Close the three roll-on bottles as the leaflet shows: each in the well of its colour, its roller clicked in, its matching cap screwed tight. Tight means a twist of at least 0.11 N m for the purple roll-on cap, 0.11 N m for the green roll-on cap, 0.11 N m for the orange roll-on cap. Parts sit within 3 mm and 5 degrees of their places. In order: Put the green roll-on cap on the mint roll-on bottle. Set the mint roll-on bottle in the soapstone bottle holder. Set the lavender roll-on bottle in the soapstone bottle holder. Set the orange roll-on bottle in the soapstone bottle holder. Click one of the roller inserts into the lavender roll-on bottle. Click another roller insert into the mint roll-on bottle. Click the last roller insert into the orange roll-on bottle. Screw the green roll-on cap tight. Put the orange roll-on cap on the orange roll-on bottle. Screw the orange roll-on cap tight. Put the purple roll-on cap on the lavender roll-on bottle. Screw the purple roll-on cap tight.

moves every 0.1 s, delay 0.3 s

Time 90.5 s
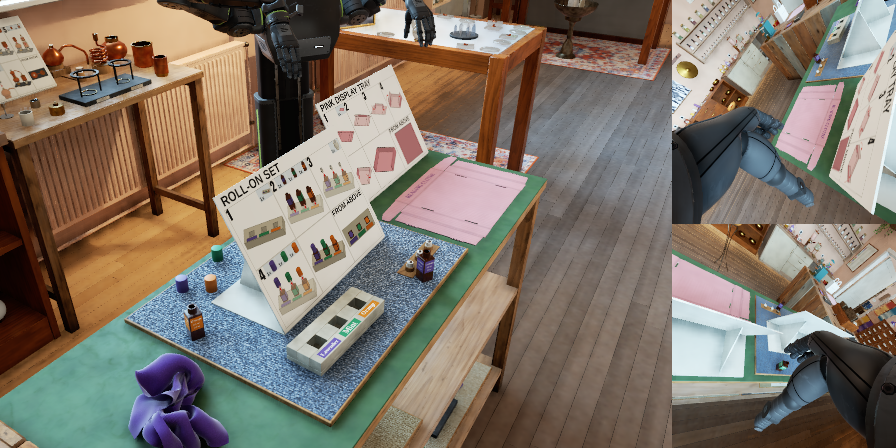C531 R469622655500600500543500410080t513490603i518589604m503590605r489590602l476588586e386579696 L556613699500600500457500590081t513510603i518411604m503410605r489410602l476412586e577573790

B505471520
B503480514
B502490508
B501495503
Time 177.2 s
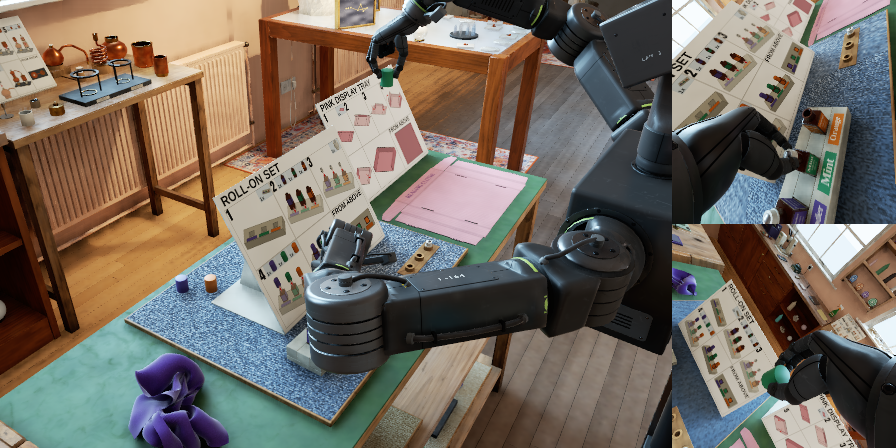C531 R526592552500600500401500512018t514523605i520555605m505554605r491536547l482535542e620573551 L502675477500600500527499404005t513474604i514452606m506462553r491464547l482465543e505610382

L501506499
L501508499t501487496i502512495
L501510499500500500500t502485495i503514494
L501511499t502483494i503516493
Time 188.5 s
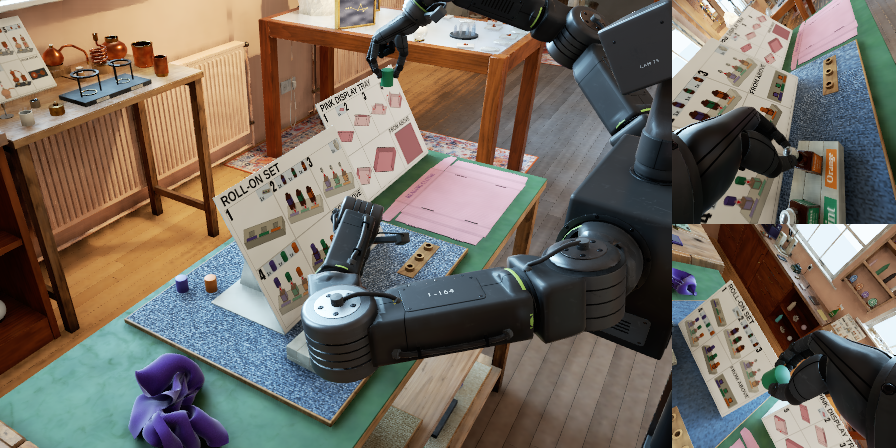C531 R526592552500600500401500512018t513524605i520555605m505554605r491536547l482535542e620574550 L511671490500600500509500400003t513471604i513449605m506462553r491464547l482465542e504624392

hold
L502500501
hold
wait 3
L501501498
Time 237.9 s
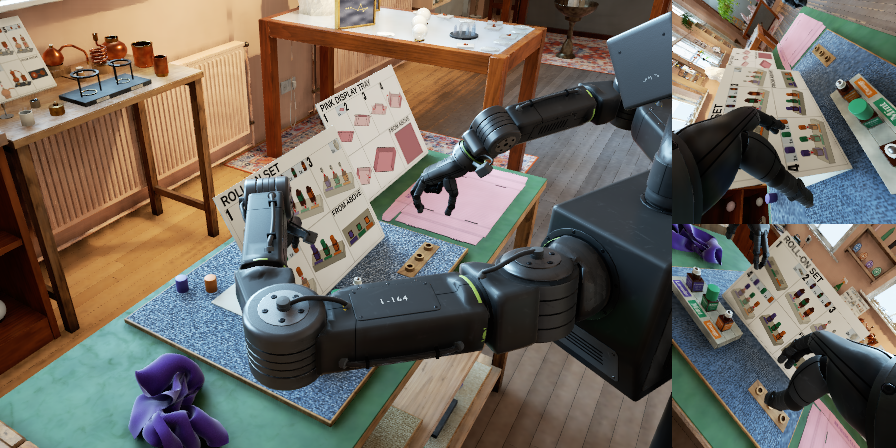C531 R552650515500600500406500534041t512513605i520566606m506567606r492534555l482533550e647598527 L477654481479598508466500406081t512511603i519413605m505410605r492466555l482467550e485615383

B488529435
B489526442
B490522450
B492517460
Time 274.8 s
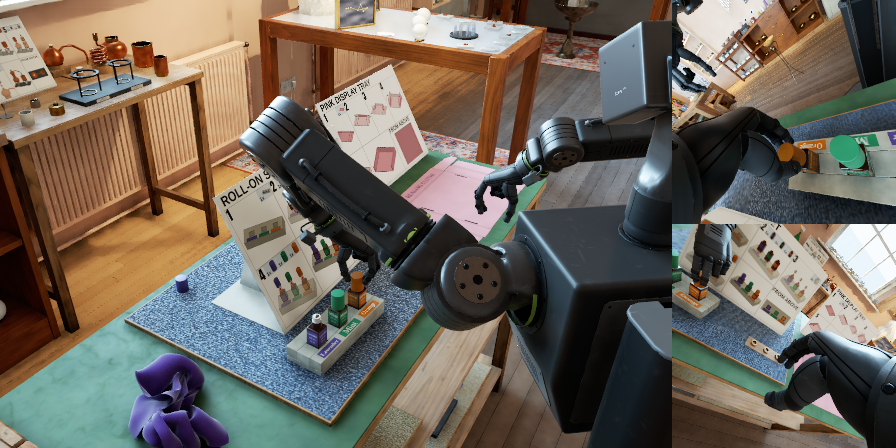C531 R580650511500600500427500568041t512513605i520566606m506567606r492534555l482533550e671598484 L511675490500600500400500503022t513479605i521445606m505445605r492466548l482465543e483581439

L501499498500441500500t499506500m500492500r500501505l500501504
L501499498501440500500i499495500m500495500r500500504l500501504
L501499499501440500500t500501500r500500503
L500499499500439500500r500500502
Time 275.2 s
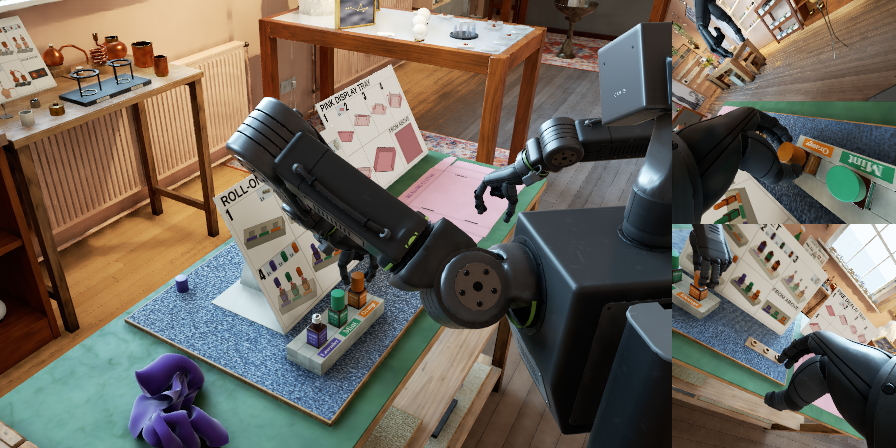C531 R579650511500600500427500568041t512512605i520566606m506567606r492534555l482533550e671598484 L511675490500600500411500454033t513484605i521438606m505438606r492466549l482466544e480578432

L500499499500440501500l500500501
L500499498500440501500r500500502l500500501
L501499498500440501500l500500501e502509517
L501499498500440501500r500500502l500500501e502516524
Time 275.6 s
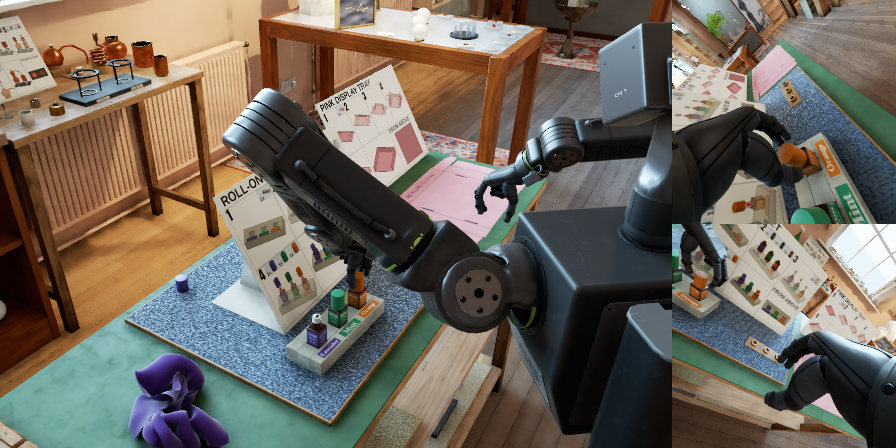C531 R579650511500600500427500568041t512513605i520566606m506567606r492534555l482533550e671598484 L511675490501600500465501406039t513487605i520435606m505435606r492467553l482467547e481574427

L501500498500441501500t500498500i500504500m500502500l501500502e503521529
L501500498500450501500t500495500i500507500m500506500e506519529
L502500498500463500500t500495500
L502499498500478500500t500495500i500508500m500506500
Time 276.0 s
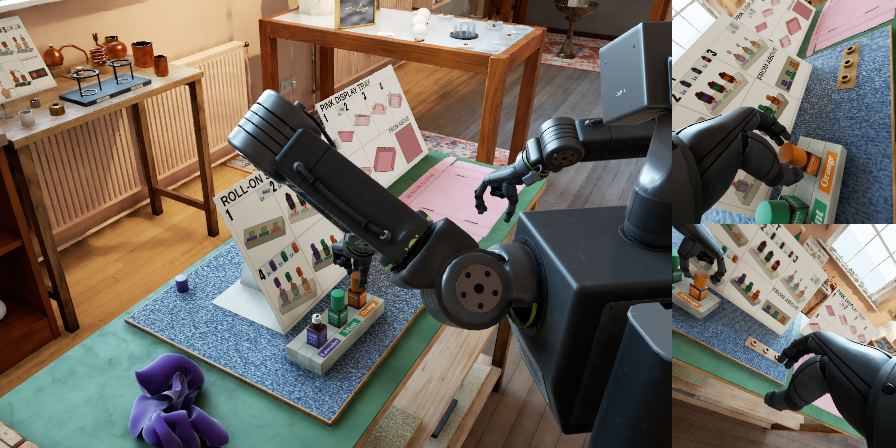C531 R580650511500600500427500568041t512512605i520566606m506567606r492534555l482533550e671598484 L511674490500600500537500407039t513487605i520435606m505435606r492467555l482467548e481575431

Lt500495500i500507500m500506500
Lt500496500i500508500m500506500
L501500499t500495500i500508499m500506500
Lt499500500i500502499m500506500
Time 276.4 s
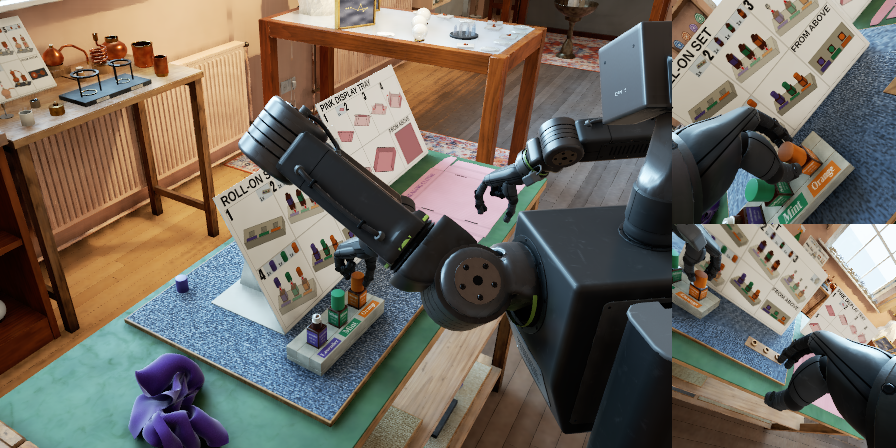C531 R580650511500600500427500568041t512512605i520566606m506567606r492534555l482533550e671598484 L511674490500600500573500431026t513481605i520444606m505442606r492467555l483467550e483580439

Lm500506500
Lt500492498i499506498m500502498
Lt501483496i498510498m500504497r500500498l500500498
hold
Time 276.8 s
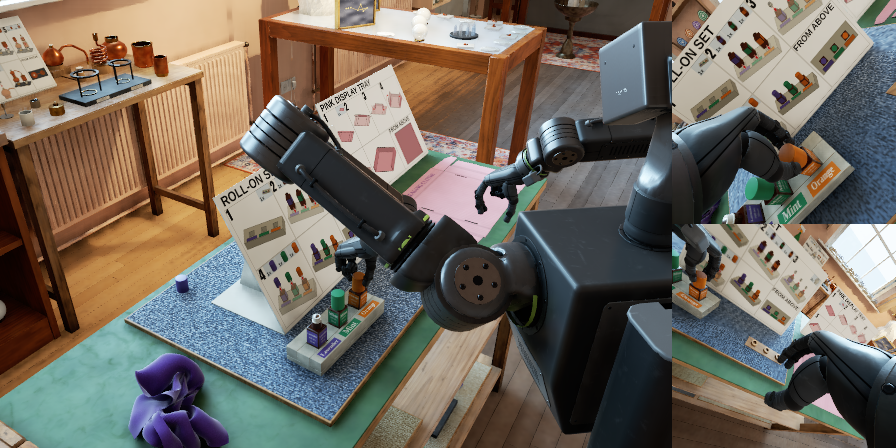C531 R580650511500600500427500568041t512512605i520566606m506567606r492534555l482533550e671598484 L511674490500600500573500432021t513481605i520447606m505448606r492467555l483467550e484580440

Lt502482495i498510497m499506497r500500497
Lt502482495i498511496m499508497l500500498
Lr500500498
Lr500500498l500500498
Lm500507497r500500498l500500498
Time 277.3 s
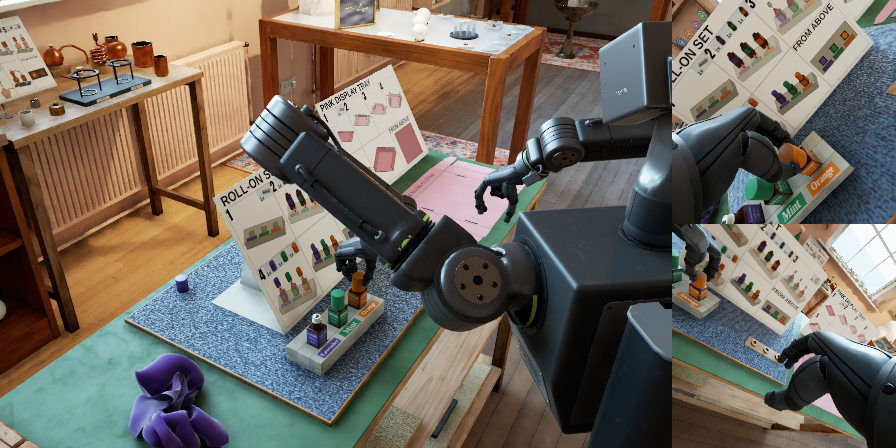C531 R580650511500600500427500568041t512513605i520566606m506567606r492534555l482533550e671598484 L511674490500600500573500432018t512479605i520448606m505448605r492467553l482467548e484580440

L501499499500504500500
L501499499500510500500r500500498l500499498
L500499499500520500500
L500500499500530500500
L500500499500538500500r500499498l500499499
L501499498500542500500t502481495i498512496l500499499
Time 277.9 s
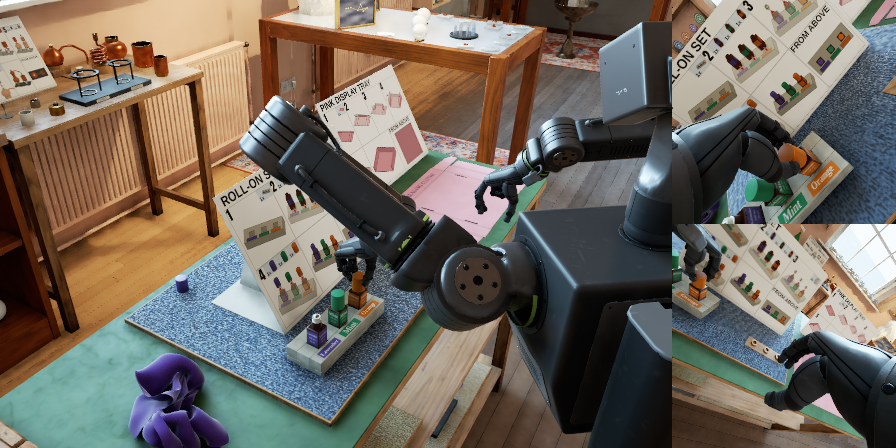C531 R580650511500600500427500568041t512512605i520566606m506567606r492534555l482533550e671598484 L511674490500600500570500429018t513479605i520449606m505449605r492467550l482466545e483580439

L501499498500543500500t502479493i498513495m500508496e490496474
L501499499500543500500t502477492i498514495m500509496r499499499
L500500499500540500500t501476492i498515495m500510496
L500499499500536500500r499499500
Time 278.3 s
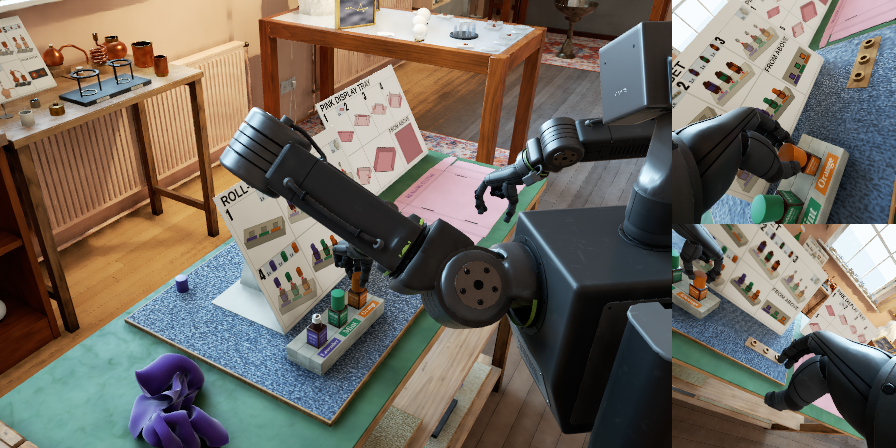C531 R580650511500600500427500568041t512512605i520566606m506567606r492534555l482533550e671598484 L511675490500600500535500406018t513479605i520448606m505449605r492466548l482465543e477581429

L500499498500532500500r500499500
L501499498500530500500
L501500498500529500500
L501500498500529500500
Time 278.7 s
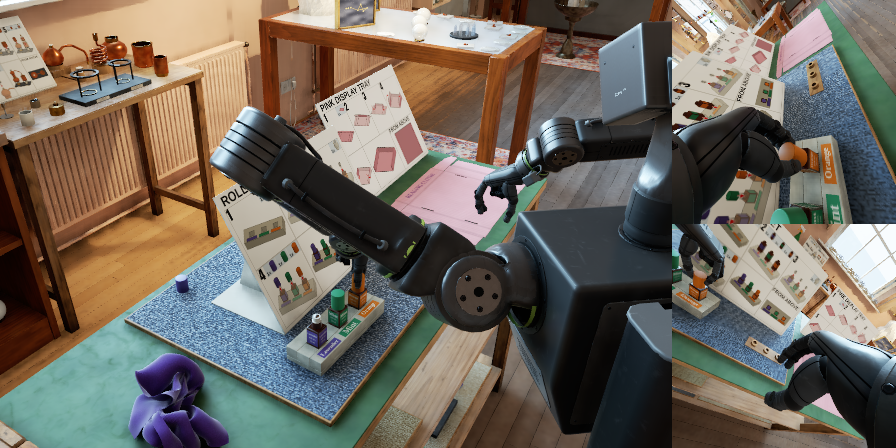C531 R579650511500600500427500568041t512512605i520566606m506567606r492534555l482533550e671598484 L511675490500600500487500401017t515478605i522448606m505449605r491465547l482465543e477578424

L501500498500529500500t496477492i495516494m500509496r500499499
L501500498500529500500
L501500498500526500500t493477492m500508496
L501500498499520500500
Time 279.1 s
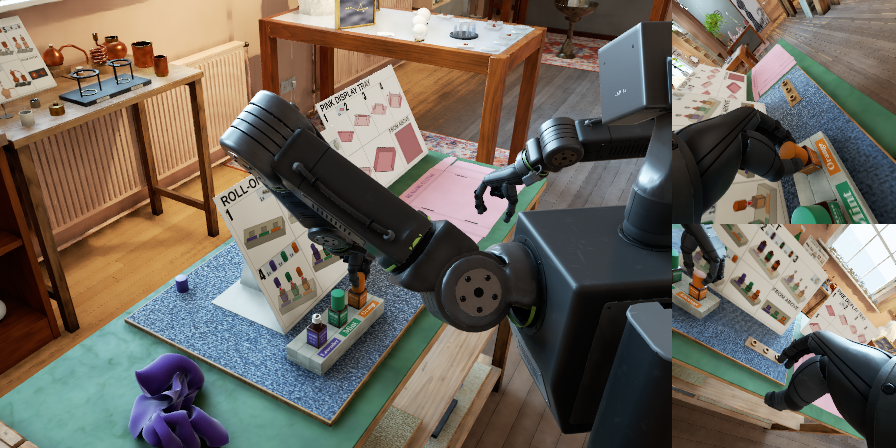C531 R579650511500600500427500568041t512512605i520566606m506567606r492534555l482533550e671598484 L511675490500600500452500412017t518478605i522448607m505450605r492465547l482465543e480574426

L501500498499514500500t490478492i498518493
L501499498500498500500t488478492
Lt486478492
L501499498
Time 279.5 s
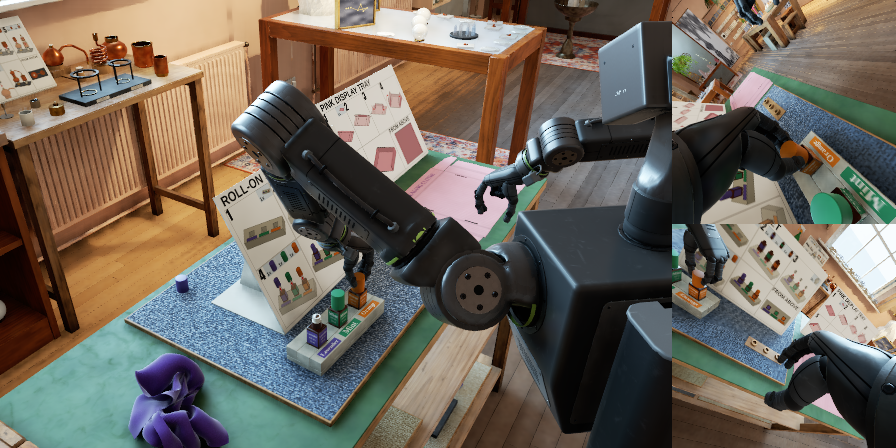C531 R579650511500600500427500568041t512512605i520566606m506567606r492534555l482533550e671598484 L511675490500600501428500431016t521477604i519446607m505451605r492464547l482465543e483572431

hold
Lt486478491
Lt496481493m500507497
Lt505496499i500506498m500499500
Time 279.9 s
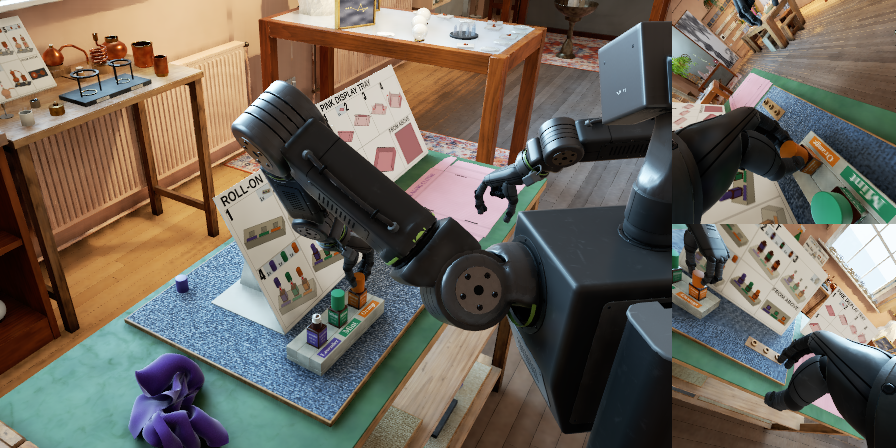C531 R579650511500600500427500568041t512512605i520566606m506567606r492534555l482533550e671598484 L511675490500600501429500430017t519477605i519446607m505450605r492464547l482465543e483573430

Lt507512504i500496501m500495502
Lt507513504i500494501m500494502
Lt507512504i500494501m500494502
Lt508508502i499496500m500496501
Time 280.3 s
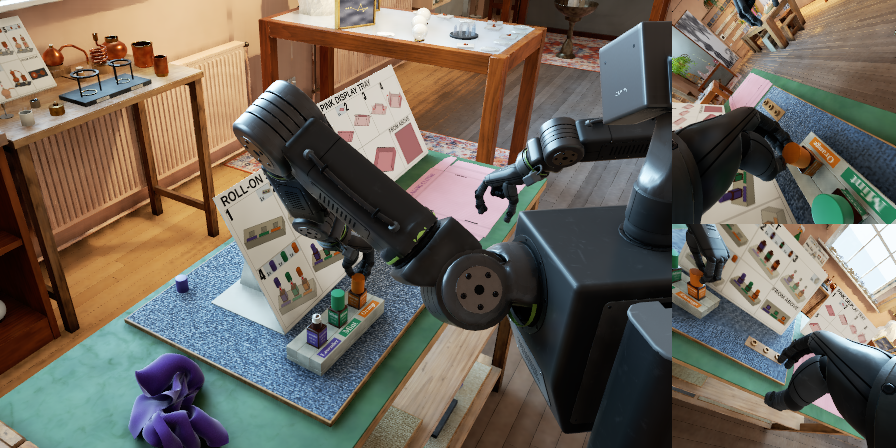C531 R580650511500600500427500568041t512513605i520566606m506567606r492534555l482533550e671598484 L511674491500600501429500430000t502465600i519451605m505455603r492464547l482465543e483572430

Lt506506501i499496500m500496500
Lt503508500i500492499m500490500r500501501l500500502
Lt501505500i501494499r500502505l500502504
Lt500502500i501497499r500501504l500501503
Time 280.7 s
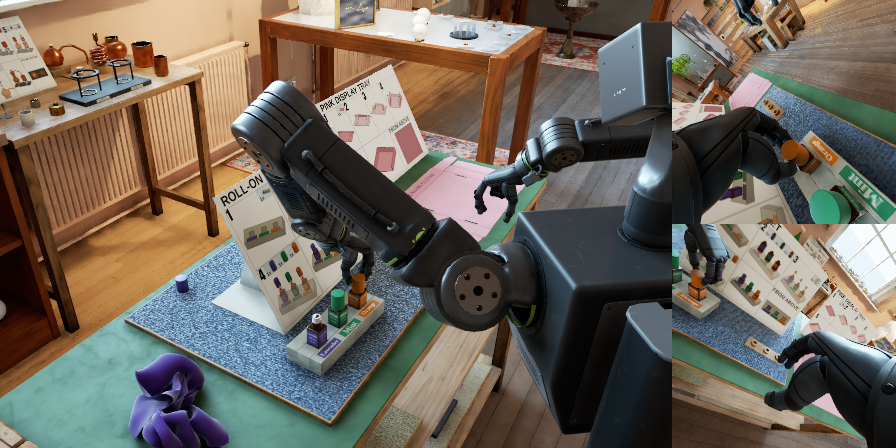C531 R579650511500600500427500568041t512512605i520566606m506567606r492534555l482533550e671598484 L511675490500600501429500430020t509479604i520444607m505448605r492464547l482465543e483572430

Lt500499500r500502504l501502504
Lr500501505l500500502
hold
Ll500500501
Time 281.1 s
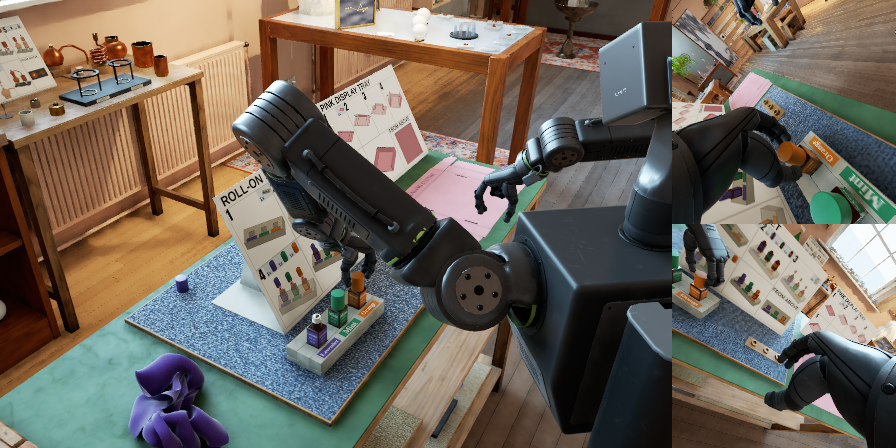C531 R579650511500600500427500568041t512512605i520566606m506567606r492534555l482533550e671598484 L511675490500600501429500430034t512485604i520437606m505439605r492466550l482466546e483572431

Ll501501502
hold
Lt500501500i500499500m500499500
L501499499500496500500t500503500i500498500m500497500
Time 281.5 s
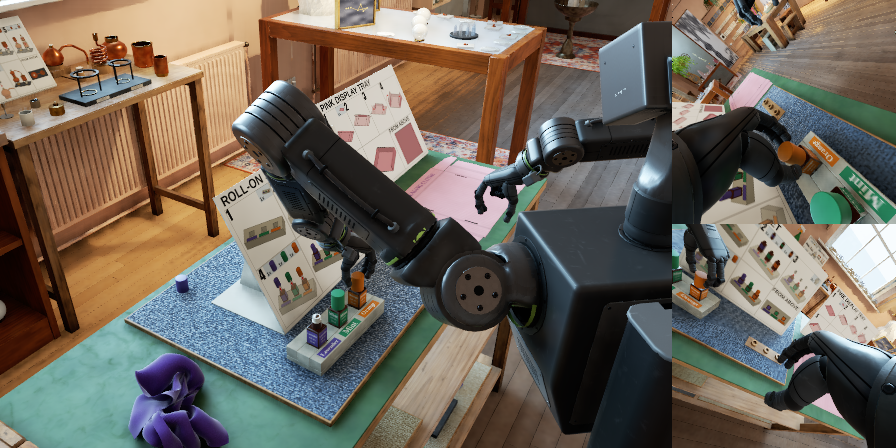C531 R579650511500600500427500568041t512512605i520566606m506567606r492534555l482533550e671598484 L511675490500600501429500430033t513483604i520438605m505438605r492467555l482467549e483572431

L501499499500490500500
L501499499501477500500
L501499499501462500500i500499500
L501499499500450500500
L501499498499445500500e481525487
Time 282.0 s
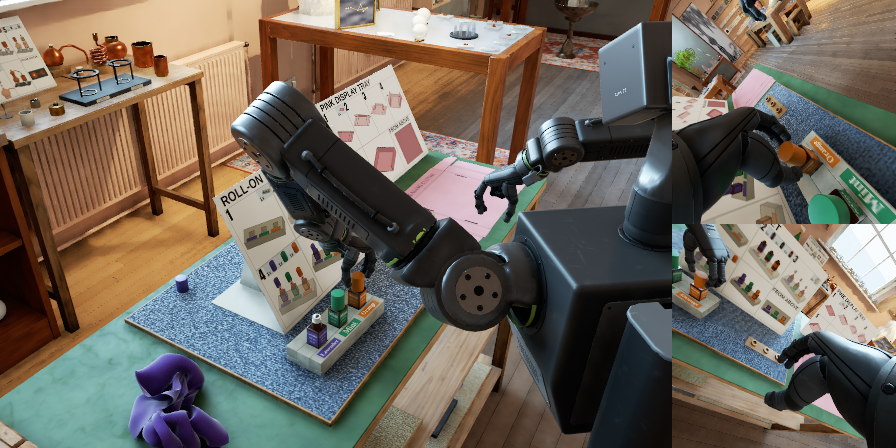C531 R579650511500600500427500568041t512512605i520566606m506567606r492534555l482533550e671598484 L511675490500600500434500425037t512486604i520436605m505436605r492467555l482467550e483572430

L501499498500443501500e486526500
L501499498500442501500i500501500
L502499498501449501500t500495500i500505500m500505500
L503499498501461501500
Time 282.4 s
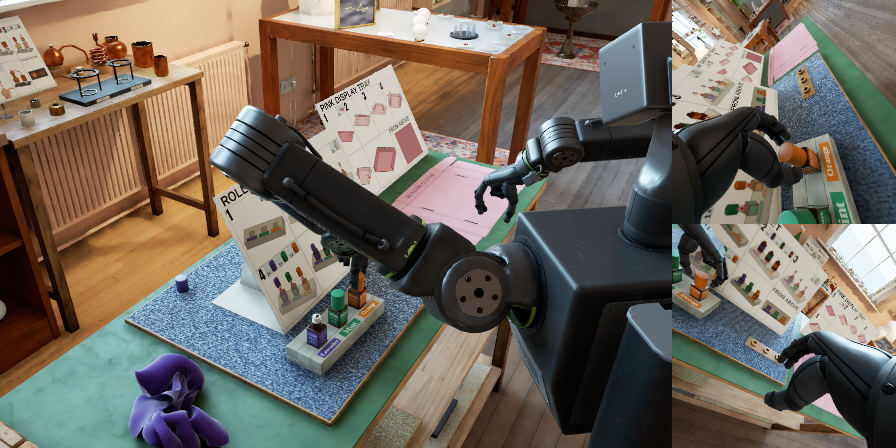C531 R579650511500600500427500568041t512512605i520566606m506567606r492534555l482533550e671598484 L511675490500600500487500401038t513486604i520435605m505435605r492467555l482467550e477578423

L503499498501476501500i500505500
Lt500496500i500505500m500505500
Li500505500m500505500
Lt500497500i500505500
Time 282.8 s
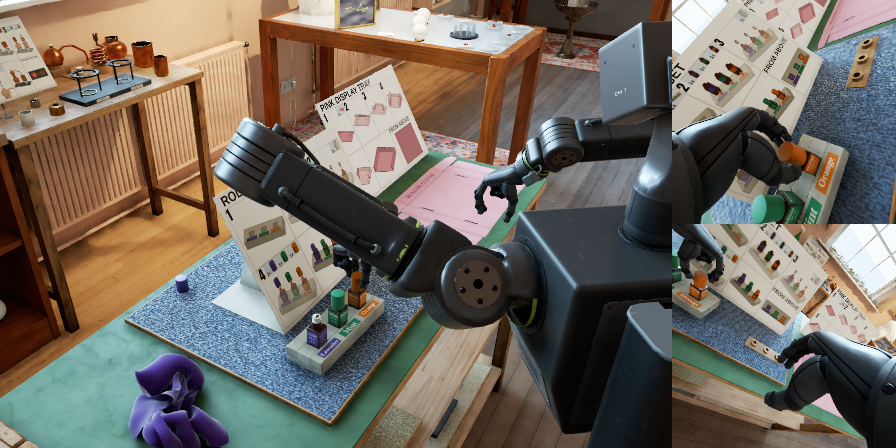C531 R579650511500600500427500568041t512512605i520566606m506567606r492534555l482533550e671598484 L511674490499600500544500410030t513483604i520440605m505440605r492467555l482467550e476584429

Lt500497500i500506500m500505500
Lt500496500i500506500m500505500
Lt500501500i500502500m500501500
Lt501491498i499504498m500503498r500500499l500500499
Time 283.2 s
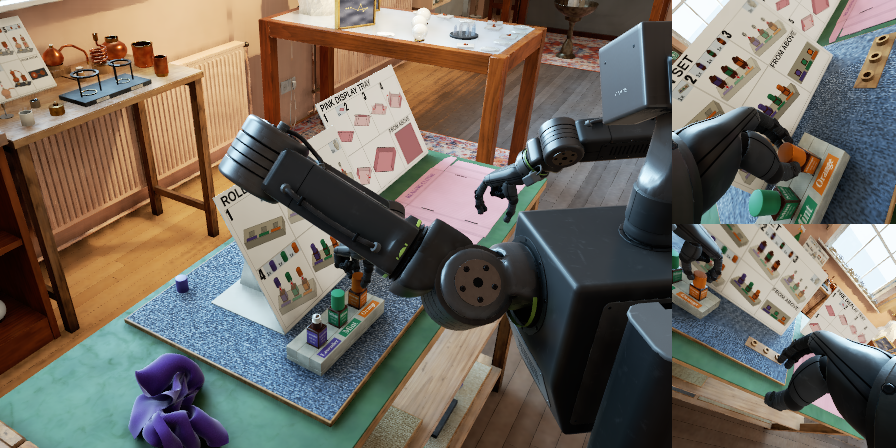C531 R579650511500600500427500568041t512512605i520566606m506567606r492534555l482533550e671598484 L512674490499600500549501413023t513480604i520445606m505444605r492467555l482467550e477584432

Lt501482495i498508497m500506497r500500498l500500498
Lt502476492i498510496m500509496r500500497
Lt502478493i498511496l501500498
Lt502478493i499512496m499510496r500500498l501500498
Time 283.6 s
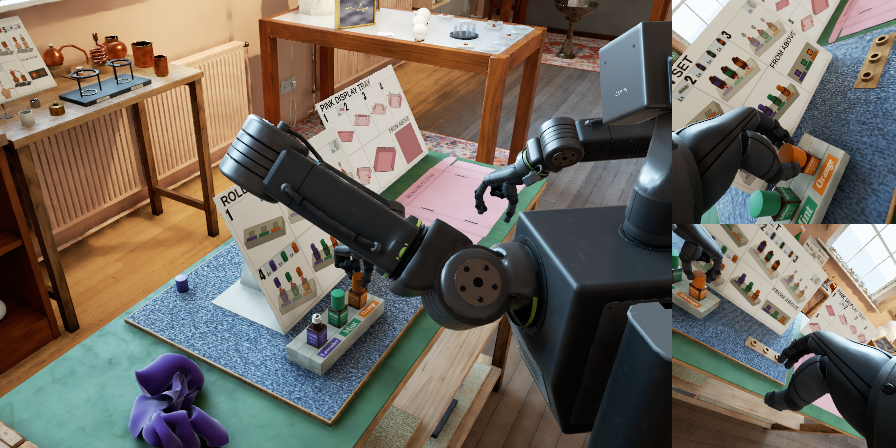C531 R580650511500600500427500568041t512512605i520566606m506567606r492534555l482533550e671598484 L512674490499600500549501413020t513479604i520447605m505446605r492467555l482467549e477584432

Lr500500498
Lr500500498l500500498
Lr500500498l500500498
hold
L501499499500502500500i497512496r500500498l500499498
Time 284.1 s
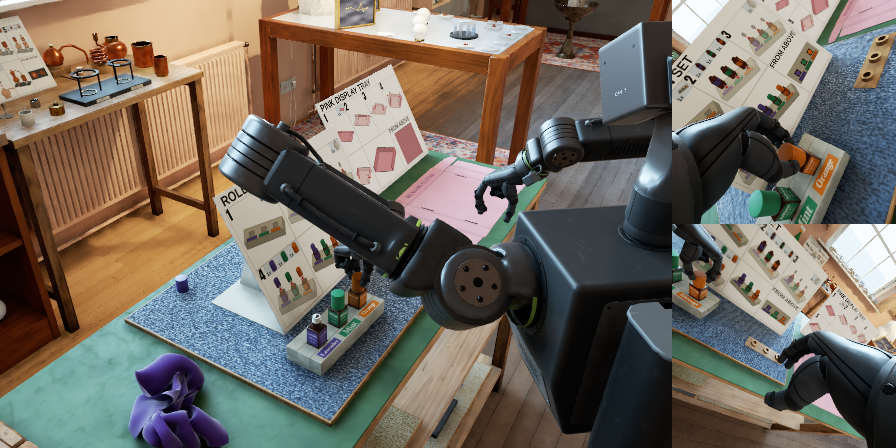C531 R579650511500600500427500568041t512512605i520566606m506567606r492534555l482533550e671598484 L512675490499600500549501413018t513477604i521447605m505447605r492467552l483467546e477584432

L501499499500507500500
L501499499500512500500e498497493
L501499499500516500500t501482494i498511496m500508497r500499499l500499499
L501499499500517500500
L501499499500517500500t499481494
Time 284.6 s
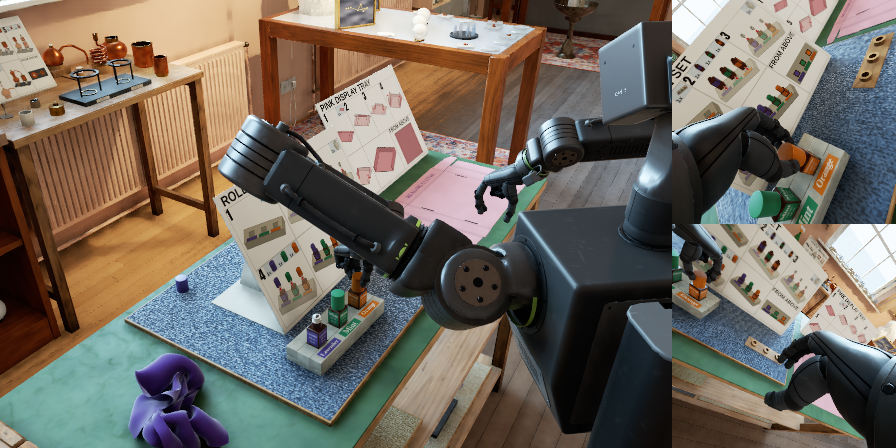C531 R579650511500600500427500568041t512512605i520566606m506567606r492534555l482533550e671598484 L512675490499600500546501411018t513477604i520447605m504447605r492467549l482467544e477584431

L500499499500517500500r499499499l500499499
L500500499500517500500t497484495i499510497m501507497
L501499499500517500500t497482494i498511496
L501499498500517500500t497480493i498513496m501508497r500499499
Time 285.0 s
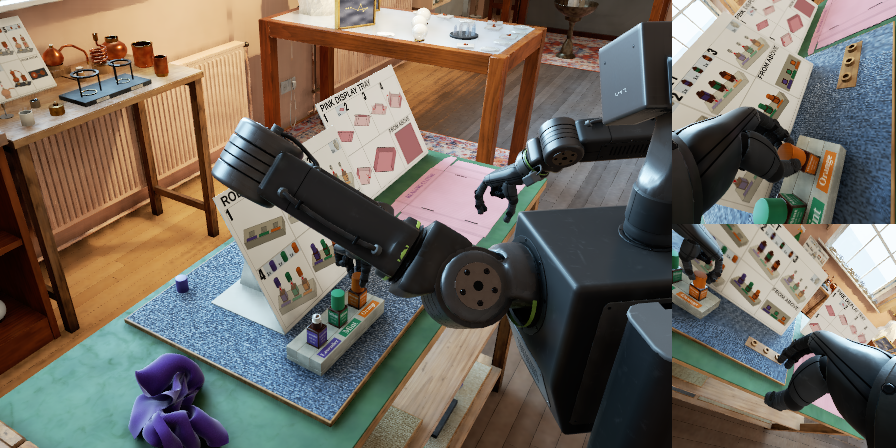C531 R579650511500600500427500568041t512512605i520566606m506567606r492534555l482533550e671598484 L512674490499600500528501404018t515477604i520447605m504447605r492466548l482466543e475583427

L502499498500517500500t497479493m500509497
L502499498500517500500t496479493r500499500
L502499499500516500500t495480493r500499500
L502500499500513500500
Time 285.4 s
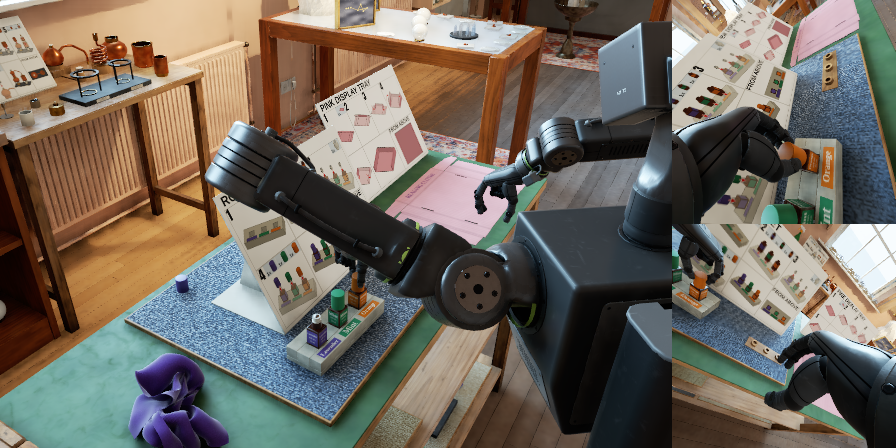C531 R579650511500600500427500568041t512512605i520566606m506567606r492534555l482533550e671598484 L511675490499600500508500400018t516477604i520446606m505447605r491465547l482465542e474583424

L502500499500510500500t492480493i498515495
L502500498500508500500
L501499499500498500500
Lt490480492m501507497
